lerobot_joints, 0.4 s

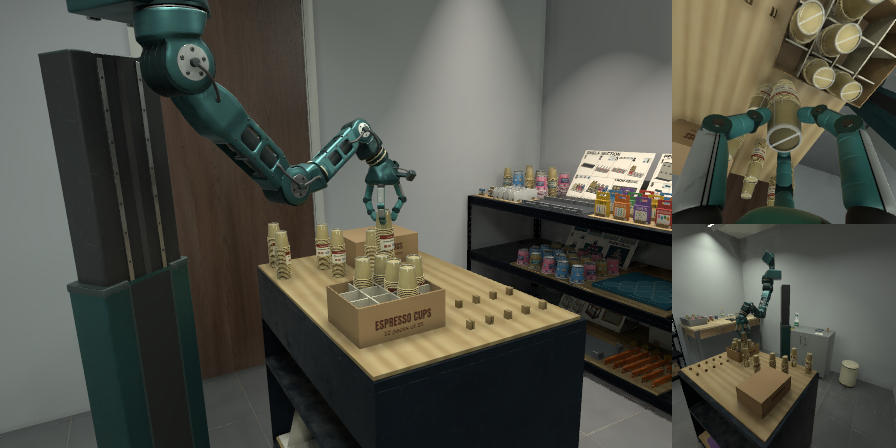R joints -72 37 83 -17 -83 -155, 281 508 262, -1 2 -100, -72 -69 -1, 37, tips 0 -26 152, 23 13 152, -23 14 152. Torso joints 826. Base. Camera 725 -701 534, -43 88 -22, 90 43 -5
{"j1.pos": -71.6, "j2.pos": 37.4, "j3.pos": 82.8, "j4.pos": -17.1, "j5.pos": -83.0, "j6.pos": -155.2, "grip.pos": 25, "thumb_x.pos": 0.0, "thumb_y.pos": -26.0, "thumb_z.pos": 152.3, "index_x.pos": 23.2, "index_y.pos": 13.4, "index_z.pos": 151.9, "middle_x.pos": -23.5, "middle_y.pos": 13.5, "middle_z.pos": 152.3, "t1.pos": 826.3, "forward.pos": 0.0, "left.pos": 0.0, "turn_left.pos": 0.0}

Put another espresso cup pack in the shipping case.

{"j1.pos": -65.3, "j2.pos": 38.3, "j3.pos": 82.7, "j4.pos": -16.3, "j5.pos": -83.9, "j6.pos": -158.3, "grip.pos": 15, "thumb_x.pos": 0.0, "thumb_y.pos": -17.0, "thumb_z.pos": 149.3, "index_x.pos": 12.2, "index_y.pos": 7.4, "index_z.pos": 147.9, "middle_x.pos": -11.5, "middle_y.pos": 6.5, "middle_z.pos": 147.3, "t1.pos": 826.3, "forward.pos": 0.0, "left.pos": 0.0, "turn_left.pos": 0.0}
